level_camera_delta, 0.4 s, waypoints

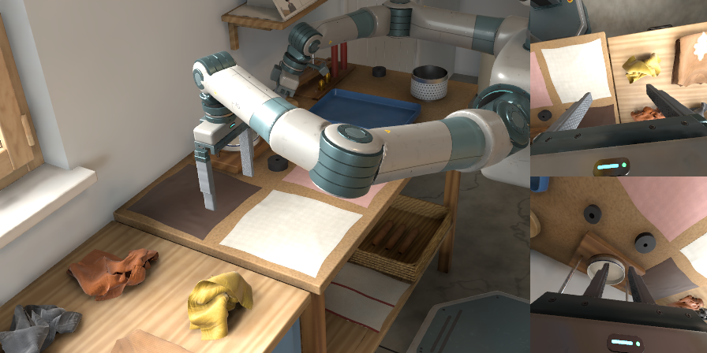R -55 875 1661, -44 90 1, -2 0 -100, 45. L -129 762 1157, 0 100 0, -53 0 -85, 128. Base. Camera 990, -4 54 84, 100 7 0

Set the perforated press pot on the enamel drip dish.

R604480544500512500515 L500500500500500500500 B500500500
